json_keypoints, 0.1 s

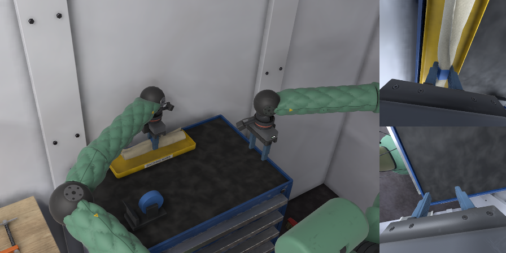R 591 -237 120, 0 0 -100, 100 1 0, 60. L 865 38 55, 0 0 -100, -100 -2 0, 23. Base. Camera -258 606 1148, 66 -42 -62, -51 -86 4
{"right": {"points": [590.7, -237.2, 239.6, 550.9, -237.3, 119.6, 630.5, -236.8, 119.6]}, "left": {"points": [865.1, 38.9, 175.3, 843.6, 38.0, 55.3, 886.8, 38.9, 55.3]}, "base": [0.0, 0.0, 0.000]}

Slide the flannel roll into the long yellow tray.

{"right": {"points": [591.0, -237.2, 239.4, 551.4, -237.3, 119.4, 630.4, -236.9, 119.4]}, "left": {"points": [865.4, 38.0, 166.9, 848.7, 37.2, 46.9, 881.9, 38.1, 46.9]}}
